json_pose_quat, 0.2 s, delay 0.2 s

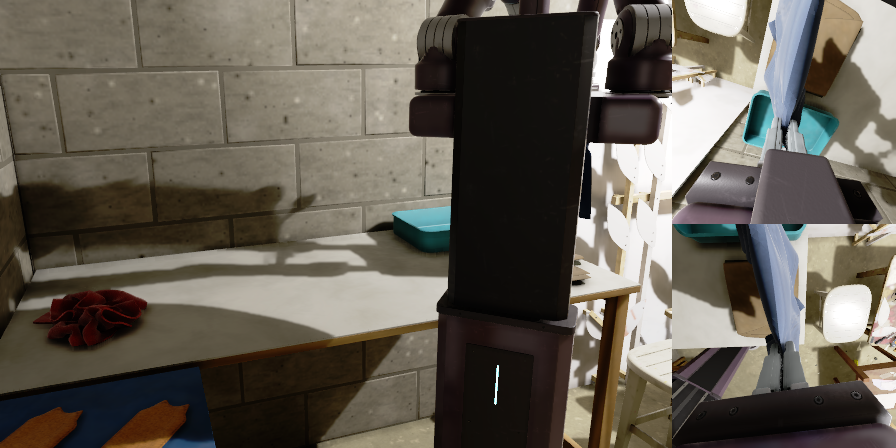R 429 -65 1175, 1 0 -100, 80 -61 1, 7. L 532 71 1171, 0 0 -100, -79 61 0, 10. Base. Camera -1172 -138 1342, 87 42 -27, 43 -90 -2
{"right": {"position": [0.429, -0.065, 1.175], "rotation": [0.004, 0.896, 0.444, 0.002], "gripper": 0.007}, "left": {"position": [0.532, 0.071, 1.171], "rotation": [0.001, 0.441, -0.898, 0.001], "gripper": 0.010}, "base": [0.000, 0.000, 0.000]}

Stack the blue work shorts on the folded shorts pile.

{"right": {"gripper": 0.005}, "left": {"position": [0.533, 0.071, 1.171], "gripper": 0.006}, "base": [-0.002, 0.006, -0.095]}
